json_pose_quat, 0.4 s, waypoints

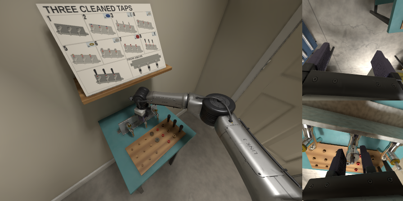R 618 -106 912, -1 0 -100, 65 -76 0, 34. L 356 353 1175, 0 0 -100, 0 -100 0, 94. Base. Head -19 44. Camera 238 -27 1425, 68 -23 -69, -32 -95 0
{"right": {"position": [0.618, -0.106, 0.912], "rotation": [0.001, -0.938, -0.346, 0.003], "gripper": 0.034}, "left": {"position": [0.356, 0.353, 1.175], "rotation": [0.000, -1.000, -0.001, 0.000], "gripper": 0.094}, "base": [0.000, 0.000, 0.000], "head": [-0.329, 0.767]}

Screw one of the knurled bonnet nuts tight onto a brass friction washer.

{"right": {"position": [0.617, -0.106, 0.912], "gripper": 0.000}}
